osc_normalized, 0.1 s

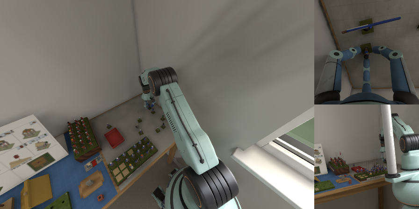R 559 -202 33, -9 -2 -100, 57 82 -6, 33, tips 0 -25 146, 21 12 147, -21 12 147. Base. Head -41 46. Camera 34 157 698, 53 -46 -72, -65 -76 0

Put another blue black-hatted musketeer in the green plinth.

[0.000, 0.000, 0.000, 0.000, 0.000, 0.000, 0.69, 0.000, 0.000, 0.000, 0.000, 0.000, 0.000, 0.000, 0.000, 0.000, 0.000, 0.000, 0.000, 0.000, 0.000]
